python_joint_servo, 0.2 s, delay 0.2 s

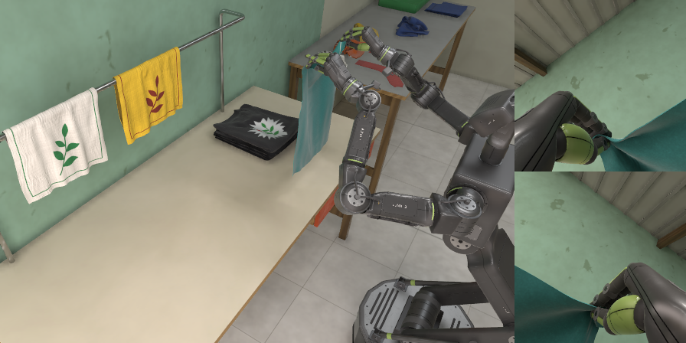R joints 95 31 -51 100 9 -61 56, 607 -120 1371, 96 10 -26, 26 3 96, 0, tips 14 44 124, 22 51 126, 5 49 127, -13 47 122, -28 49 109. L joints 95 32 -51 101 9 -61 56, 605 125 1374, 96 -10 -25, -25 3 -97, 0, tips 15 -44 124, 22 -52 126, 5 -48 126, -12 -47 121, -28 -88 110. Torso joints 339. Base. Camera 75 1299 1968, 41 -66 -63, -84 -55 3
right.servo_j([1.657, 0.539, -0.894, 1.747, 0.151, -1.067, 0.974])
right.gripper.move(0.000)
right.move_thumb(0.014, 0.044, 0.124)
right.move_index(0.022, 0.051, 0.126)
right.move_middle(0.005, 0.049, 0.127)
right.move_ring(-0.013, 0.047, 0.122)
right.move_little(-0.028, 0.049, 0.109)
left.servo_j([1.654, 0.551, -0.884, 1.755, 0.154, -1.058, 0.971])
left.gripper.move(0.000)
left.move_thumb(0.015, -0.044, 0.124)
left.move_index(0.022, -0.052, 0.126)
left.move_middle(0.005, -0.048, 0.126)
left.move_ring(-0.012, -0.047, 0.121)
left.move_little(-0.028, -0.088, 0.110)
torso.move(0.339)
base.move(0.000, 0.000, 0.000)

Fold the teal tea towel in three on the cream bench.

right.servo_j([1.655, 0.537, -0.894, 1.740, 0.152, -1.063, 0.973])
right.move_thumb(0.020, 0.079, 0.104)
right.move_index(0.019, 0.028, 0.115)
right.move_middle(0.005, 0.037, 0.120)
right.move_little(-0.027, 0.049, 0.109)
left.servo_j([1.653, 0.549, -0.885, 1.747, 0.156, -1.053, 0.969])
left.move_thumb(0.020, -0.079, 0.103)
left.move_index(0.019, -0.028, 0.115)
left.move_middle(0.005, -0.036, 0.119)
left.move_ring(-0.013, -0.048, 0.122)
left.move_little(-0.027, -0.088, 0.110)
